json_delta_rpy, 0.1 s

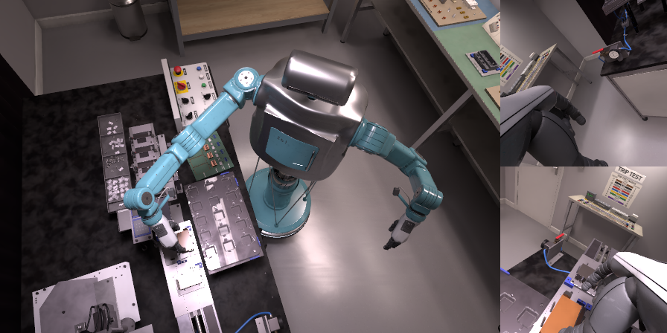R 625 -192 509, -23 21 -95, 69 73 -1, 41, tips 15 9 124, 15 85 125, 6 43 75. L 265 466 464, 0 0 -100, -100 -1 0, 39, tips 15 -10 124, 15 -84 125, 6 -44 74. Base. Camera 798 84 1634, -42 -15 -89, -45 89 6

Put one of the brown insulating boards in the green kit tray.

{"right": {"position": {"x": -0.9, "y": -0.3, "z": -8.4}}}
